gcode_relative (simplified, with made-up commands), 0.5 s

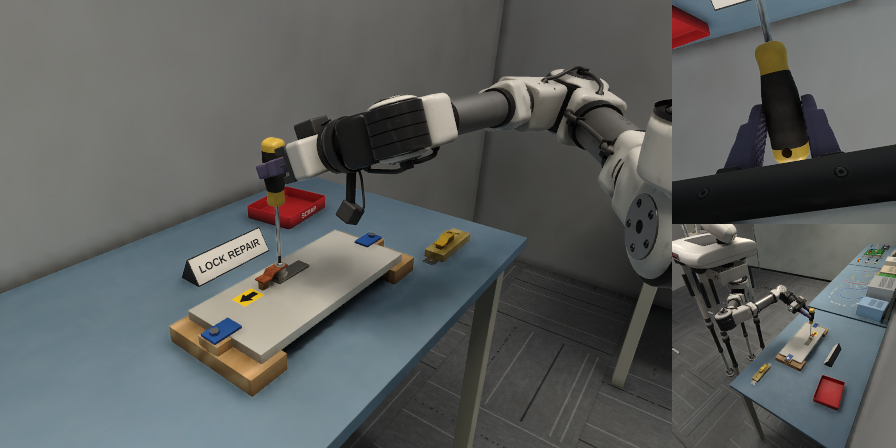R 721 140 234, 90 15 -40, -16 99 -1, 32. Base. Camera 163 506 459, 68 -59 -43, -65 -76 1

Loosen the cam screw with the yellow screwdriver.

G91 G1 X-0.6 Y0.0 Z-1.8 A-0.3 B0.6 C21.4 S0.0
